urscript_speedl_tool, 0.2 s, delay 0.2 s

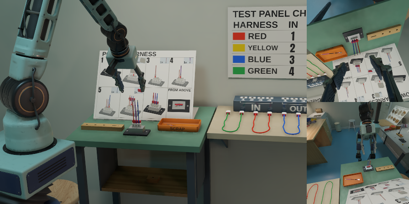R -104 498 1814, 14 83 54, -97 0 25, 70. Base. Camera 699, -1 30 95, 100 5 0

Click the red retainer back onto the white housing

speedl(in_tool([-0.001, 0.000, -0.003, 0.00, 0.00, 0.00]), a=5)
rq_move(125)
set_base([0.000, 0.000, 0.00])
